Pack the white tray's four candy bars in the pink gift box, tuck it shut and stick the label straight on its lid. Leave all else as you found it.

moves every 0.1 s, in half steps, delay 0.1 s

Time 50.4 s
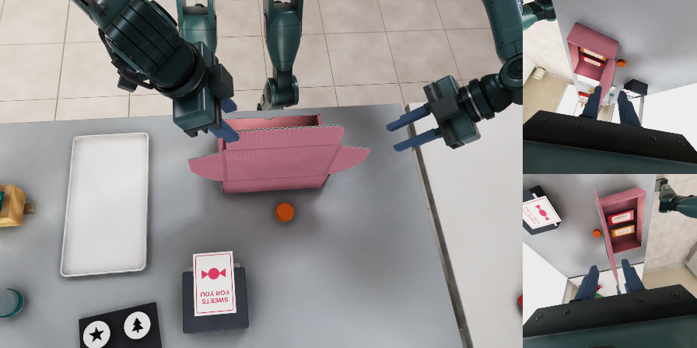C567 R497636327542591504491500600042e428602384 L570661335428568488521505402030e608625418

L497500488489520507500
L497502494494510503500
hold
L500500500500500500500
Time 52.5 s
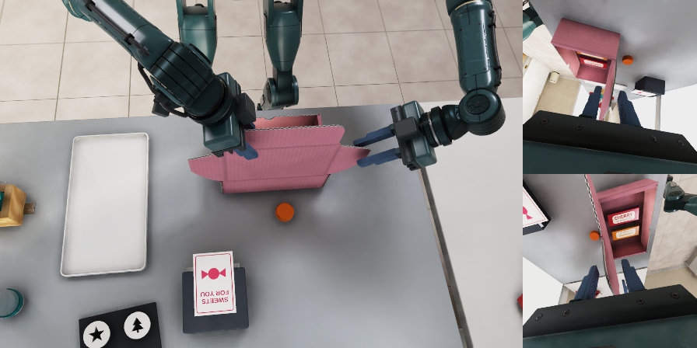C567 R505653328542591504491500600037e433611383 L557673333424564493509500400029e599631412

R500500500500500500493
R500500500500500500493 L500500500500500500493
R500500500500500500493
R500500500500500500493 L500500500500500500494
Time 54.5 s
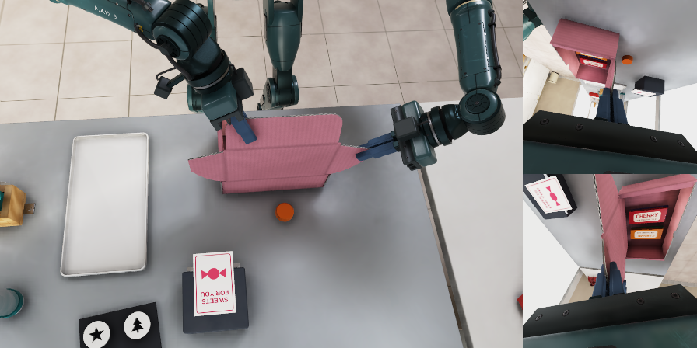C567 R505653331546581462492546589002e413612387 L557673333424564492509499400002e599631412

R497514506443500495500
R497514506441500495500
R496516504443500495500
R498516504443500497500
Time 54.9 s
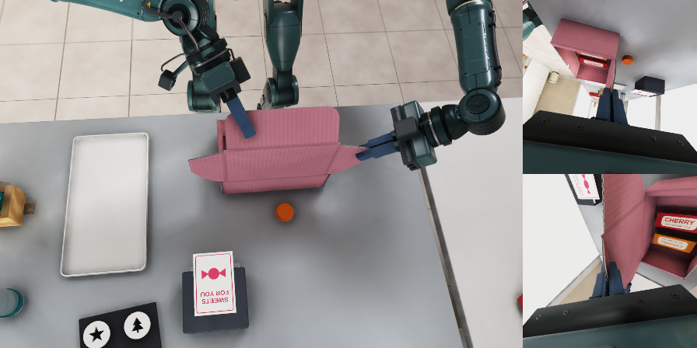C567 R504655333549556433495579562003e405620392 L557673333424564493509499400002e599631412

R498516502443500497500
R498516500443500495500
R498514498445500494500e499574528
R498514498445502496500
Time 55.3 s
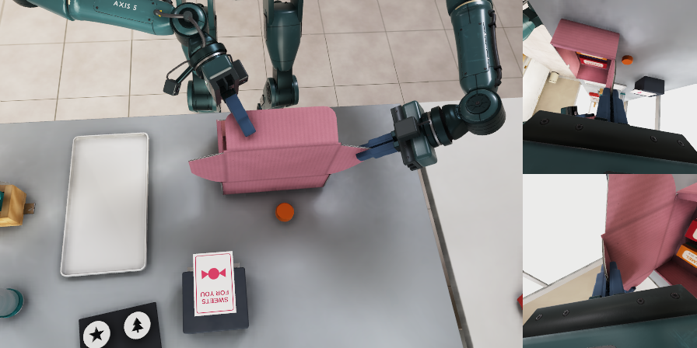C567 R504657334550526418498596529003e404633396 L557673333424564493509499400002e599631412

R500512496445502496500 L500500500
R500512496445502496500
R498510496453502495500
R498506498468504498500
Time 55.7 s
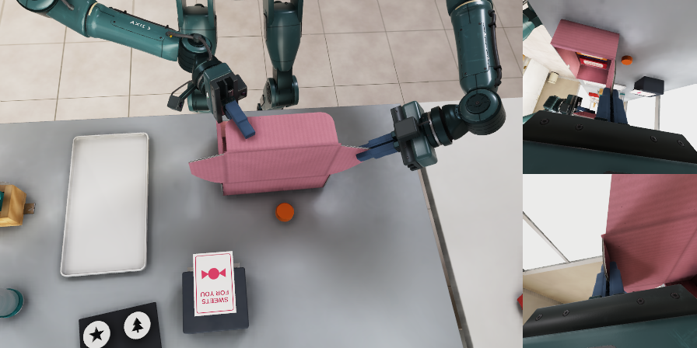C567 R504660334551492415501600491003e405647403 L557673333424565492509499400002e599631412

R500502500482504498500
hold
R500500498
hold
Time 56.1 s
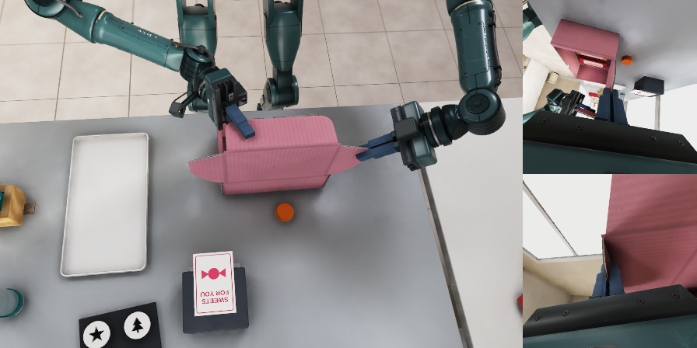C567 R504660334551482416502598480002e407652405 L557673333424565492509499400002e599631412

hold
R500500498498502498528
hold
R500502500
hold
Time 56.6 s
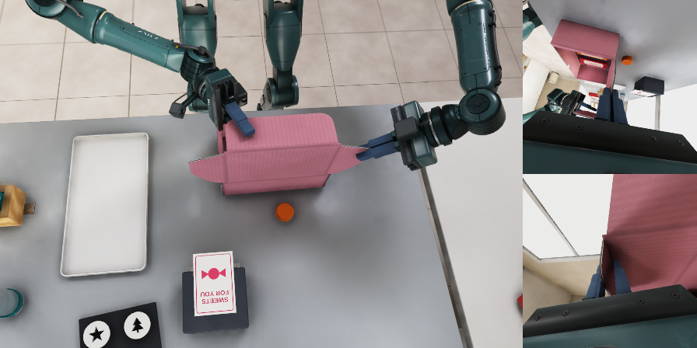C567 R504660334550481416502598479020e408652405 L557673333424565493509499400002e599631412

hold
hold
R500500500504500502500
R500498500512500503500
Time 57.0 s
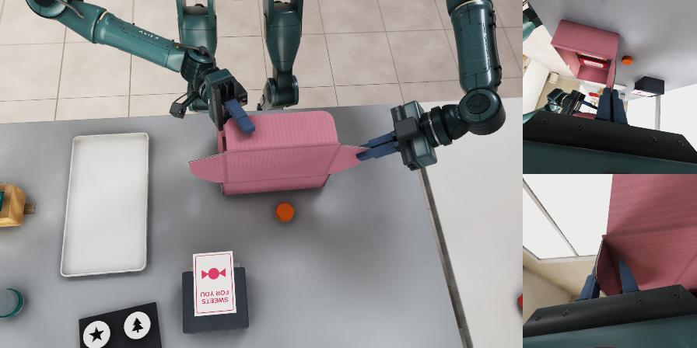C567 R504660334550481415502598479031e408652405 L557673333424565493509499400002e599631412

R498494496527500503500e486472487
R497490494541498503500
R496486496553498506500
R490488499559498507500
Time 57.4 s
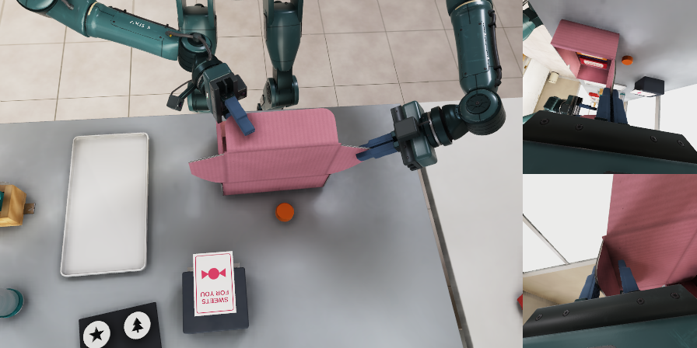C567 R504659333551501414500600501031e405647403 L557673333424564493509499400002e599631412

R482488502561500507500e476406469
R470486503563500507500
R458482503563500507500
R450478504559500505500
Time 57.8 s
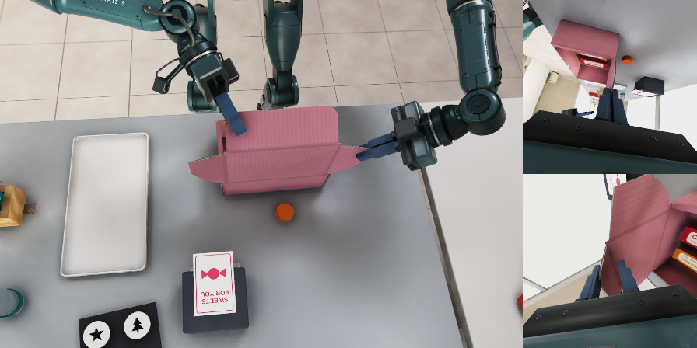C567 R498654333550544425495588548030e399623397 L557673333424564493509499400002e599631412

R446480502557500503500
R445488498556498499500
R447500494558494493500e478474515
R450514488556490483500e485508512
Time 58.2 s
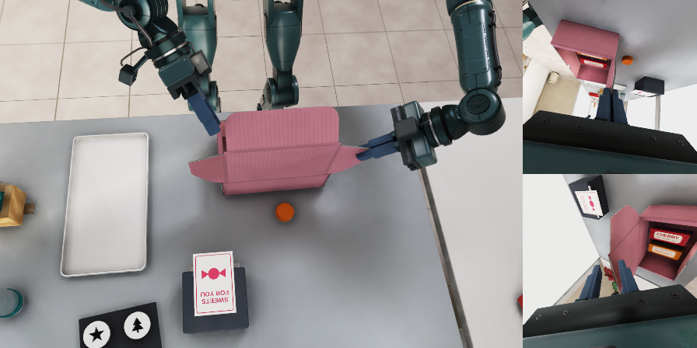C567 R487651332551569448494563577030e393610399 L557673333424564493509499400002e599631412

R452526481558488477500e496528504
R453526477554488476500e509530495
R455524479553488474500
R455522477553488474500
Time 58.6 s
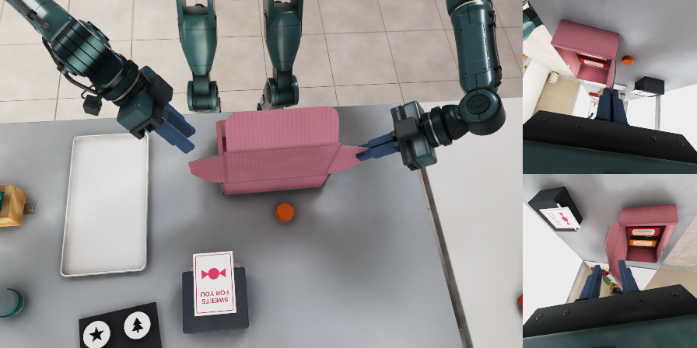C567 R476656328566573481495530595030e394616398 L557673333424564493509500400002e599631412

R461526478552488476500
R494536487538492481500
R523548493525496487500
R542550499513498494500
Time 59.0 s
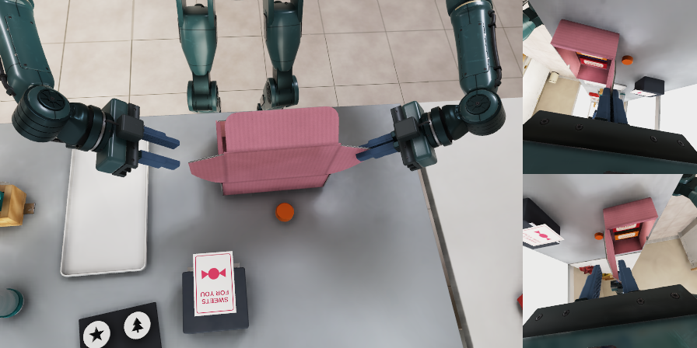C567 R474664325576565506490502600030e406623392 L557673333424564493509500400002e599631412

R542544501
R539534504
R529526503
R516514502
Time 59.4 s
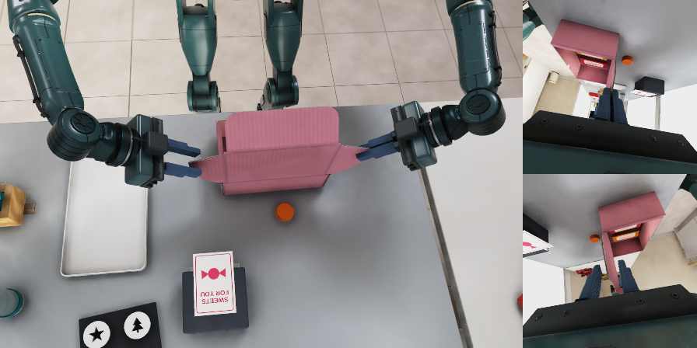C567 R481671325576564508490500599030e411627391 L557673333424564493509500400002e599631412

hold
hold
R498500500500500500493
hold
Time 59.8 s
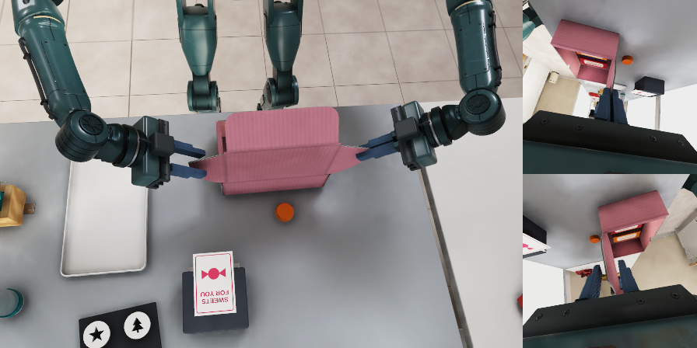C567 R482672325576564508490500600029e412628390 L557673333424564493509500400002e599631412

R500500500500500500493
hold
R500500500500500500493
hold
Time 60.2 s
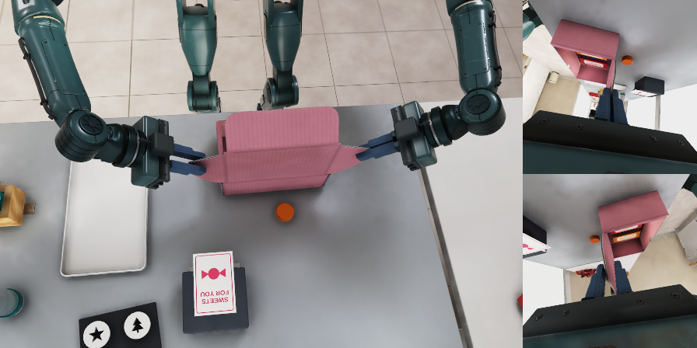C567 R482672325576564508490500600010e412628390 L557673333424564493509500400002e599631412

R500498500500500500497
hold
R500500500500500500497
hold
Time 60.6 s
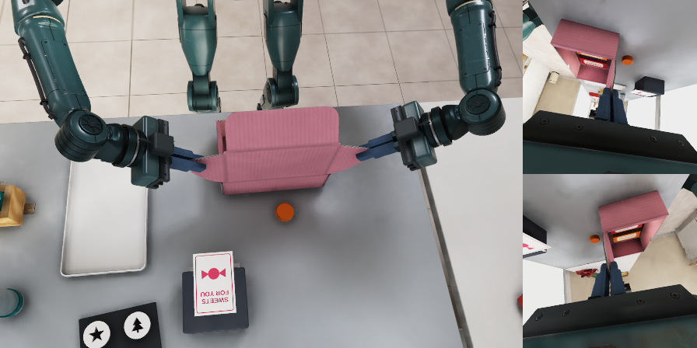C567 R482672325576564508490500600003e412628390 L557673333424564493509500400002e599631412

hold
R500502500500504500500 L500500502500494500500
R500502502500512500500e477496509 L498500504500486500500
R501504506500522500504 L499500508500476500500
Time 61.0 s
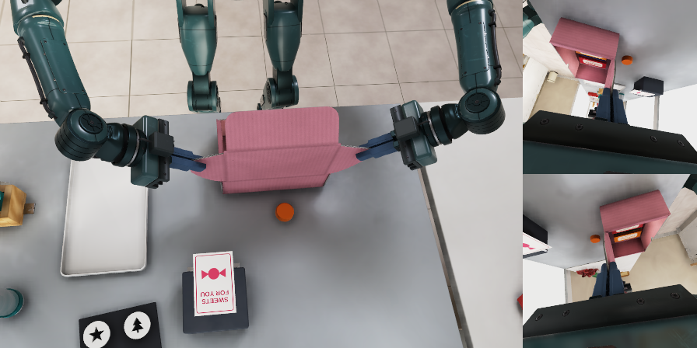C567 R482672325577564505494500600002e410627391 L557673333424564489514500401002e601631414

R501504512500532502500 L497500510500468500500
R502504516500538502500 L496500515500462500500
R502506518500540502500 L496500515500462500500
R504506518502540502500 L494502515502460500500
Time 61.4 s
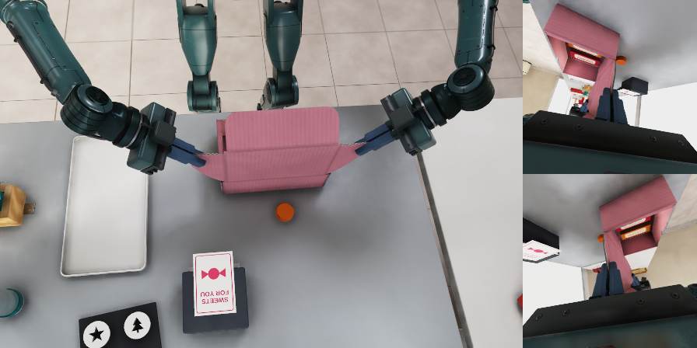C567 R482672327576564488515501599002e401627396 L556673336428564473535499406002e609633422

R504506516502542502500e464470518 L493502513502460500500
R506508515502542502500e475460509 L491502513502460500500
R506508515502540502500 L491502513502460500500
R506508515502538502500e492468501 L491504511502460500500e523474522
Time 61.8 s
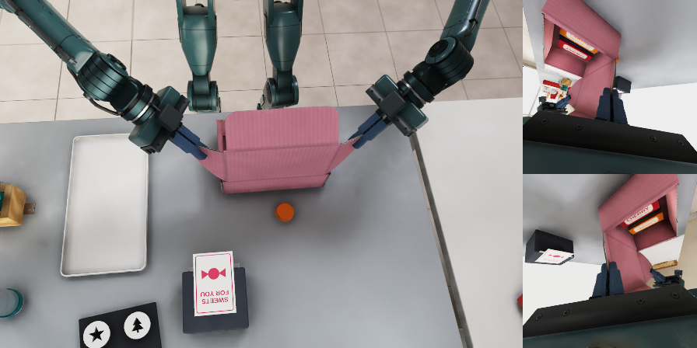C567 R484671331568563463547501588003e392619400 L554673339441564451563499422002e618631433

R508508513502536502500e498492500 L491504509502462500500
R510508513502538502500e500514502 L489504509504462500500
R512508513504540502500e506534501 L489504509504460500500
R512508513504540502500e514536496 L489504507504460500500
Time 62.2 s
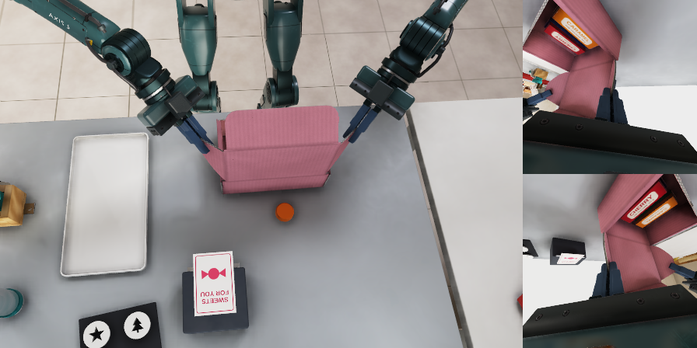C567 R485671333558563448566501575002e391619401 L552673341454564438579499439002e621627435

R513508511502540502500e521536491 L487504506504460500500
R513506509502540502500 L486504504502460502500
R515506508502540502500 L486504504502460502500
R515506506502538500500 L486504502502460502500
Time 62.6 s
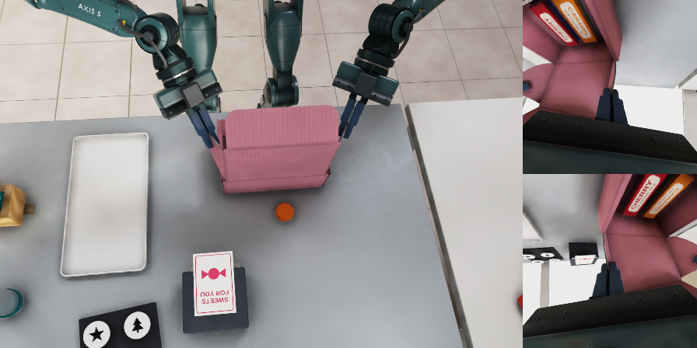C567 R488671336538563433587500550002e397628399 L549673343475563427594499467002e618633434

R515506508500540500500 L486504504500458500500
R515506508496538498500 L486506504498460500500
R515508510494538499500 L487506506494462501500
R516510512488536497500 L487508508488462501500
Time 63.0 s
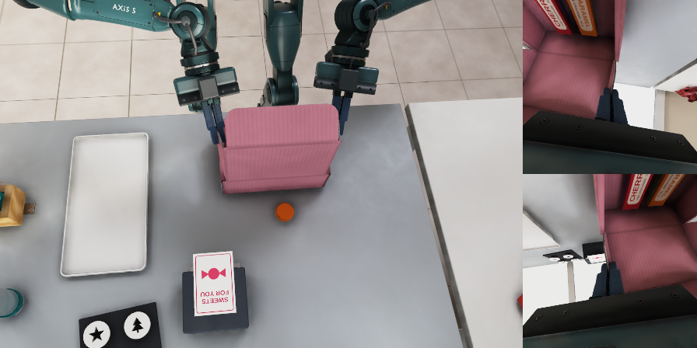C567 R491672338518561423597500523002e407635395 L546673344497561421600499495002e610642429

R512514517481532496500 L487512512482466502500
R508518519475524495500e536538502 L490516517474474501500
R505522524469516494500e525538509 L492520521468482502500
R501526524465510494500e516540516 L495524523466490500500
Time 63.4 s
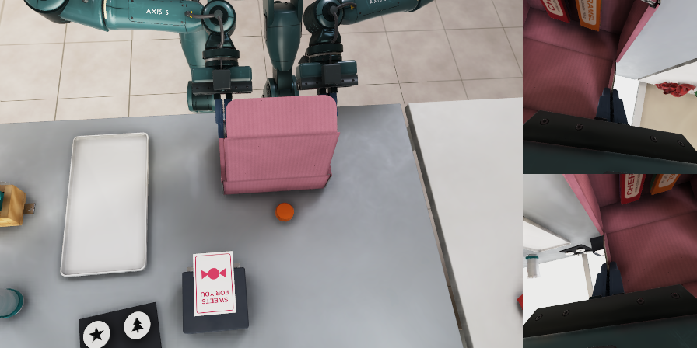C567 R493675342505545411600499505003e415643396 L543676348513545411599501515002e603652430

R499528524463506494500e512542521 L497526523464496498500
R497530523463502496500e510538521 L499526522463498496500
R496532521461500496500e512538521 L498528520461498496500
R498530518465500496500e514534518 L498526518463500496500
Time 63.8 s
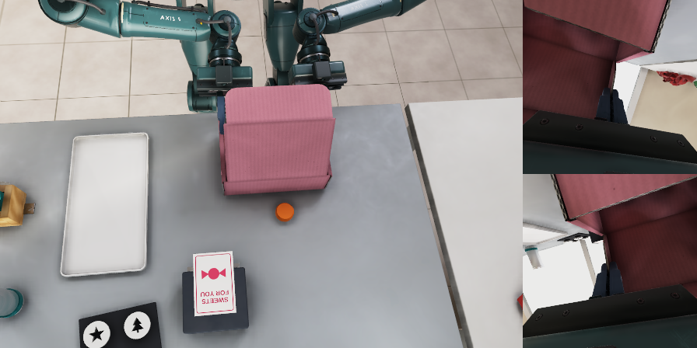C567 R492680347505518402600497504003e417651400 L543682353515518403599504516002e602659437

R498524514471502497500 L498520514471500497500
R499516508482502498500 L499512508482500498500
R498510504
L500500500
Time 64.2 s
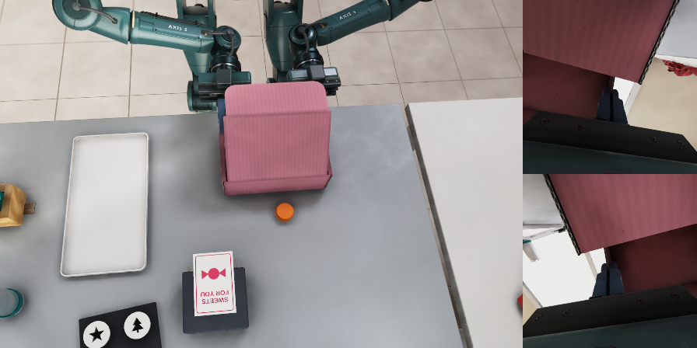C567 R492683349505503400600496505002e419655402 L542685355515503401599504515002e600663439

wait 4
L502498498
hold
hold
hold
R500500500500500500500
hold
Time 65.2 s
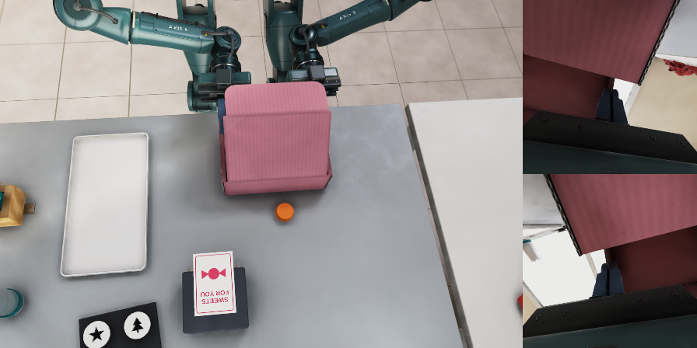C567 R492683349505503400600496505002e419655402 L543685355515503401599504515002e600663439

hold
hold
R500500500
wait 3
R500500500500500500538
hold
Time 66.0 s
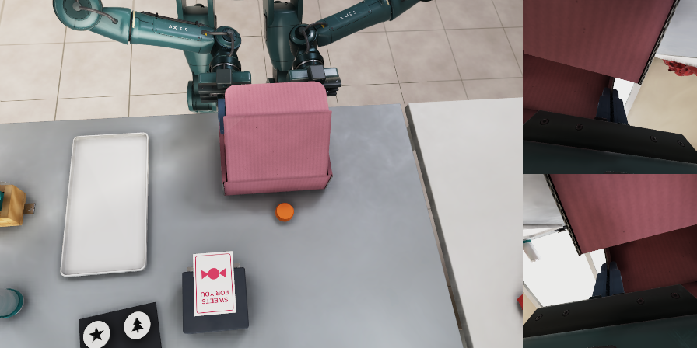C567 R492683349505504400600496505004e419655402 L543685355515504401599504515002e600662439

hold
hold
hold
hold
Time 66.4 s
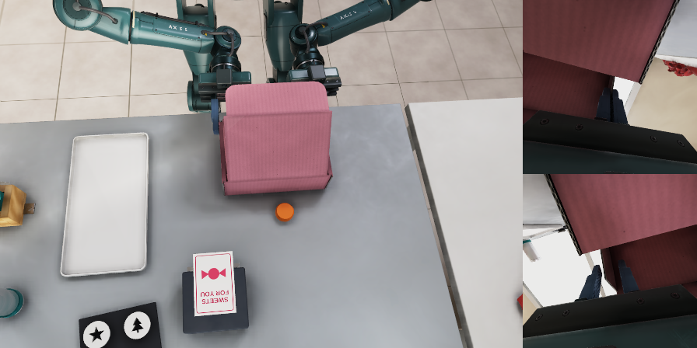C567 R492683349505504400600496505035e419655402 L543685355515504401599504515002e600662439

R500500502
R498502516 L500500500498502498500
R496500539 L502500502
R498494567504500500500 L504500502500506496500
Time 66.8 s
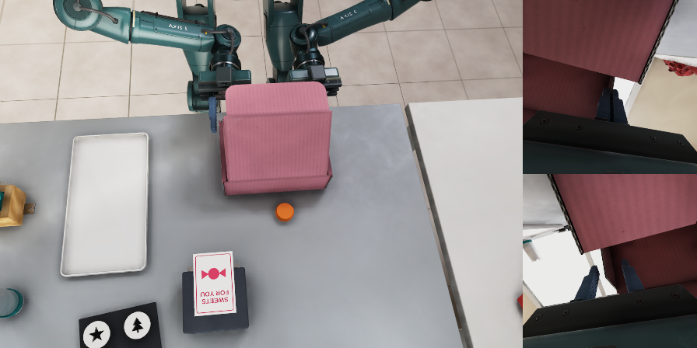C567 R492684353505504400600496505040e418656403 L543685355514504401599504514002e600662439

R500482587508500501500e495512513 L504500502499508494500
R507464576521498504500e498500500 L504500502499508494500
R514448551531498504500e503488488 L504500502499506494500
R517438528537498506500e508482481 L504500500500506496500
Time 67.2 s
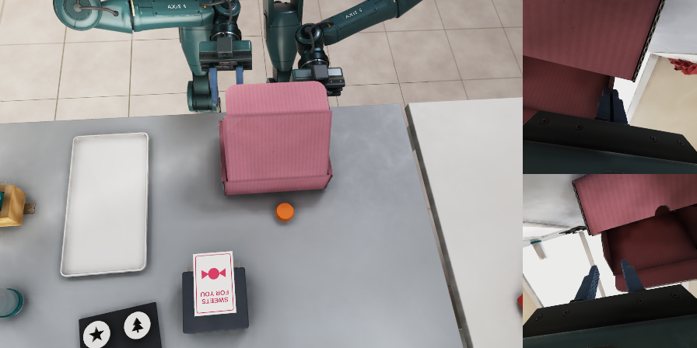C567 R493677367506517402600497505040e417657404 L544685355509504400600499509002e603660440

R521434522539496506500e518478478 L502500500500504496500
R520436520539496506500e523480475
R518438520539496506500e533482474
R519442512539496506500e539482475
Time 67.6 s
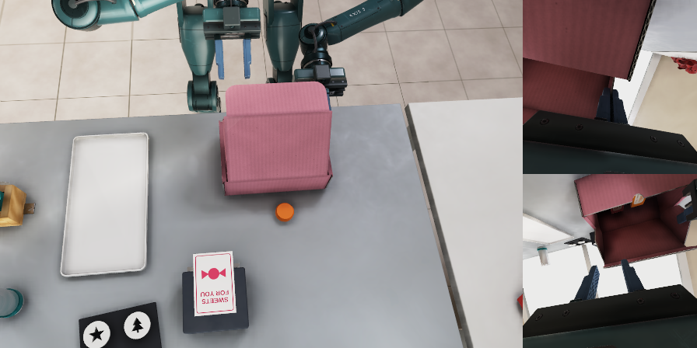C567 R497664372507545411600499508040e422653399 L544685355507504400600497507002e604659440

R520450500539496506500e539480475
R521466469539498506500
R520488443539498504500
R517518440532500502500
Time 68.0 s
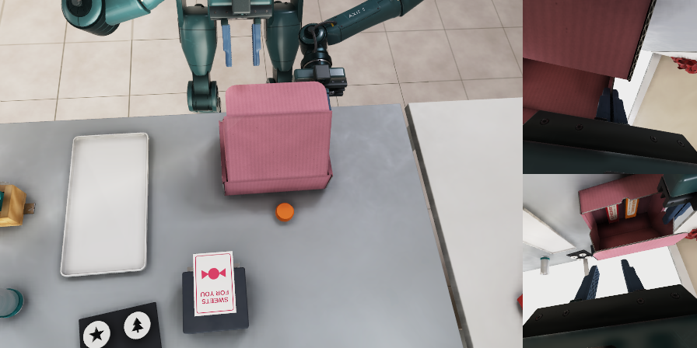C567 R501656367507568427600500510040e429649395 L544685355507504400600497507002e604659440

R511544454522500501500
R507562473
R502566484
R501556488494500499500
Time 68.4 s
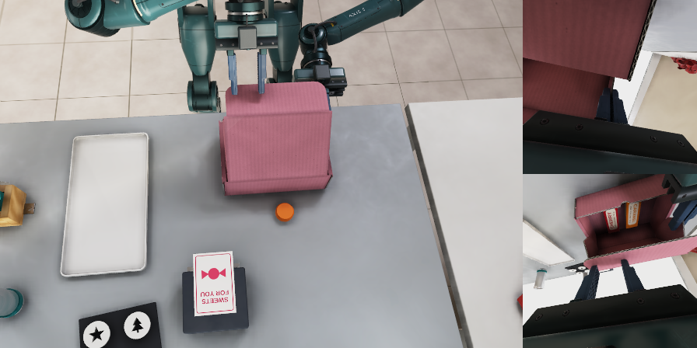C567 R503667360506575434600500510040e429652397 L544685355507504400600497507002e604659440

R500542486490500499500
R499526490 L500498500
hold
hold
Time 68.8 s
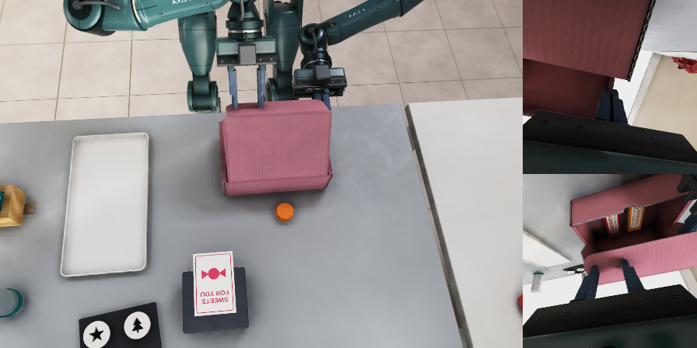C567 R503673358507572431600500510041e427654399 L544685355507504400600497507002e604659440

hold
R500496500496500500500 L500498500500502500528
R500490500494500501500 L500498502
R500486500492500499500 L502502516
